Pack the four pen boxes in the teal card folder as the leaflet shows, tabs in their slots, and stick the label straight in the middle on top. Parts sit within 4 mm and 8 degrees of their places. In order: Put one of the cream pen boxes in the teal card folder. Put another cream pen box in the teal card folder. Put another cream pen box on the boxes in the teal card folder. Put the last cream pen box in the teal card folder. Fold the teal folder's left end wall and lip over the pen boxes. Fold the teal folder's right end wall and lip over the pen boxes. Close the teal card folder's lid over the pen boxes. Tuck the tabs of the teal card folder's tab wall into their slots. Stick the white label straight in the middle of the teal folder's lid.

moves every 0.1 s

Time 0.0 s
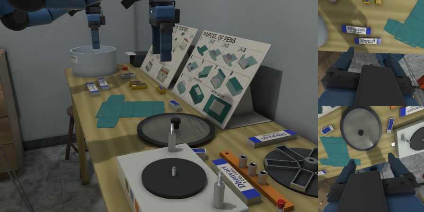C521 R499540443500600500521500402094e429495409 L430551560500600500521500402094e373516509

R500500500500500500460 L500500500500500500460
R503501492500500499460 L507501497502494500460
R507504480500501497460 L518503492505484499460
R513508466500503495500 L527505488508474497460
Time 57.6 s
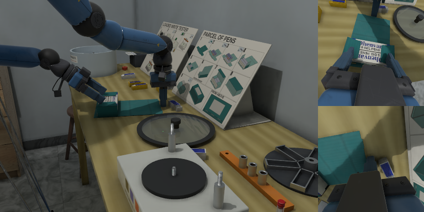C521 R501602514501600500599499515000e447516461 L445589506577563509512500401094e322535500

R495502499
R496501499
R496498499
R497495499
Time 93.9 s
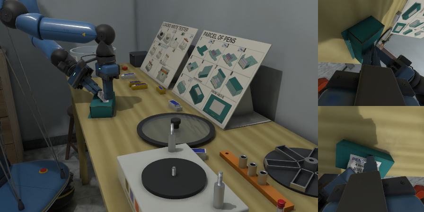C521 R450591502500600499557500418000e373515508 L440587511573547450557418506007e349532599

hold
hold
L498500500
hold
L498499500
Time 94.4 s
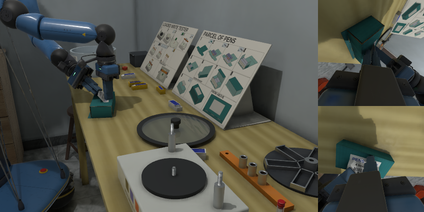C521 R450591502499600499557500418000e373515508 L440587511573547450557418506007e349532599

L497498501
L493496504
L488492507
R500505498 L486489511
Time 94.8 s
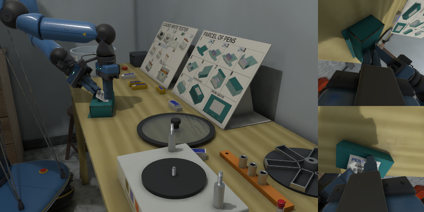C521 R450590503499600500557501418000e373515509 L438586512572548450558419505008e348533601

L485488515501500501500
L486486522503500504500
L485483530505499507500
L484482532506499509500
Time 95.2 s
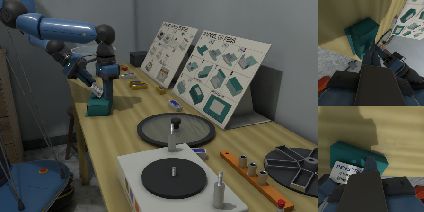C521 R450591503499600500557500418000e373515508 L431580522569555453563422502008e340535610

L486483530506500510500
L489486526506500508500
L491490519505500506500
L496495510
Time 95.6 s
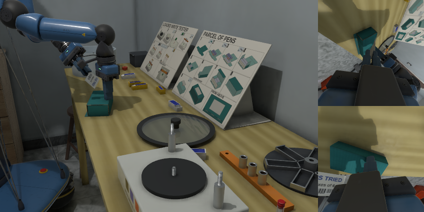C521 R450591503500600500557500418000e373515508 L425574533562566457572430496008e335536617

hold
hold
L501500499
L501500499500500501500
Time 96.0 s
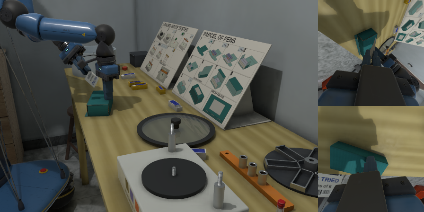C521 R450591503500600500557500418000e373515508 L425573534561567458572431495008e335536617

hold
hold
R499493499 L510508497498499493492
R497482500 L518514494495498486500
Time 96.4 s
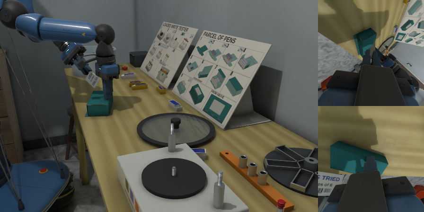C521 R450590502500600499557500418000e372515508 L427575533564564457570428497008e335536617

R493479504500501499500 L518515490494499485500
R487482507 L515514486495499487500
R483485508500502500500 L511510481497500491500
R484487508 L507506475
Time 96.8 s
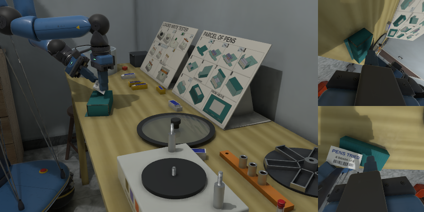C521 R445582505501600499556499417000e365521510 L434581527575548455555417503000e338536613

R491493505 L506506473
L506506474
L504508481
L501510490
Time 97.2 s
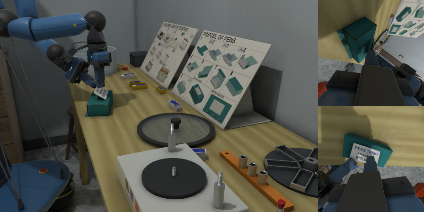C521 R443580506500600499555499417000e363522510 L436584516575547454555416503000e344534604

L498511497
R499499501 L497509499
L497505500
hold
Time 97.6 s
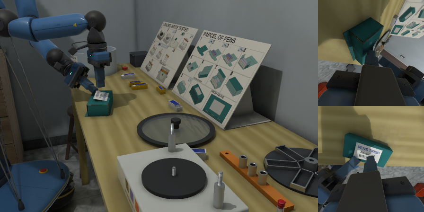C521 R443580506500600499555499417000e363522510 L435587516575547454555416503000e345534603

hold
hold
hold
hold
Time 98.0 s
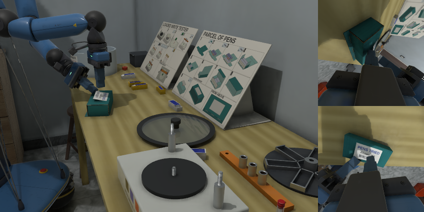C521 R443580506500600499555499417000e363522510 L435588515575548454555416503000e345534603

L500500501
hold
hold
hold
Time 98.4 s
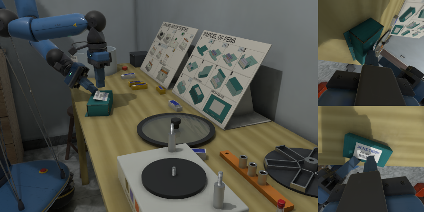C521 R443580506500600499555499417000e363522510 L435588516575548454555416503000e345534603

R499510501501500500500 L498499500
R499517501501500501500 L496499499
R499512501
R500503500 L499500500
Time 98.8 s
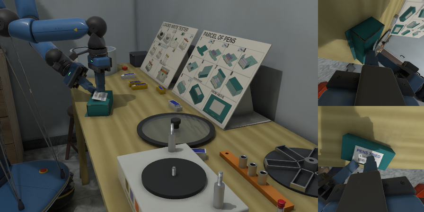C521 R442585506499600500555501417000e363522510 L434587515575548454555416503000e345534603

hold
R500500500
R500501500
R500508501500499499500
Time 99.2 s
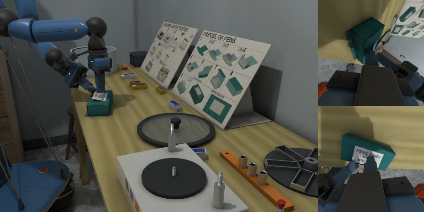C521 R442585506499600500555501417000e363522510 L434588516575548454555416503000e345534603

R500515501
R499514500
R500510500
R500509500
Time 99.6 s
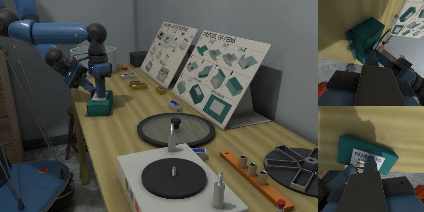C521 R442590506500600500556500417000e363522510 L434588516575548454555416503000e345534603

R500510500
R500510500
hold
L497498503
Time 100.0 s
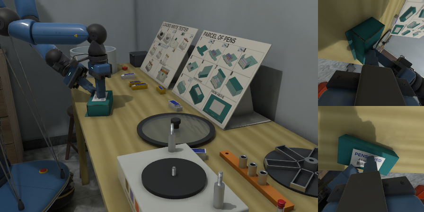C521 R442591507500600500556500417000e364521510 L434588515575548454555416503000e345534603

L495498506
R500510499 L494497508
L493497510
L492497511
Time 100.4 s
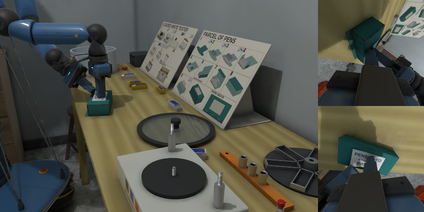C521 R442591507499600502556502417000e364521510 L433587517575547453555416503000e344534604

L492498512
hold
L497499508
hold
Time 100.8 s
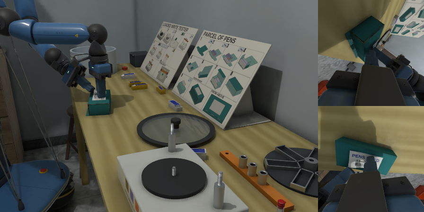C521 R442591508499600501556501417000e364521510 L432587518574547453555417503000e342535607

hold
R500512496
R500514496 L498500505501498500500
L497501506503496500500
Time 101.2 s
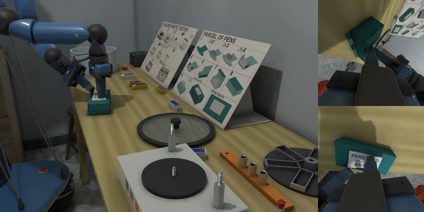C521 R443591507500600501556501417000e364521510 L432587519575547453555416503000e342535607

L496501507504493500500
R500514497 L498501503504493500500
L501501501505493501500
L501502501505493501500
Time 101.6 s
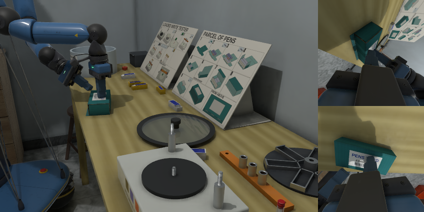C521 R443591507500600500556500417000e364521510 L429587522579550464555416504000e341535606

L500502501504494501500
L501502501
L502501499501499500500
hold
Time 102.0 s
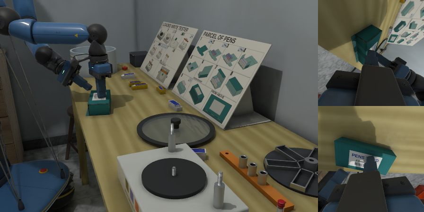C521 R443591507500600500556500417000e364521510 L429587523581551470555416504000e341535605

hold
hold
hold
L504502498
L505503497
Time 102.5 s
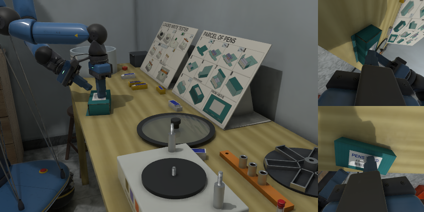C521 R443591507500600500556500417000e364521510 L429587522581551470554416504000e342535605

L505504497
L503503498
hold
hold
hold
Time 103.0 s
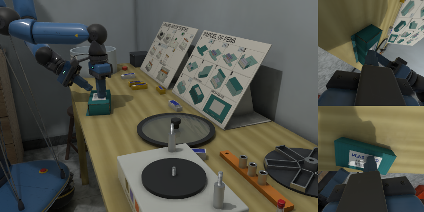C521 R443591507500600500556500417000e364521510 L429587522581551470554416504000e342534604

R499506497 L498495506500501504540
R499499497 L493488514500502507540
R498495502499503500500 L490483519500504509540
R496491509499507499500 L487480521501504509540
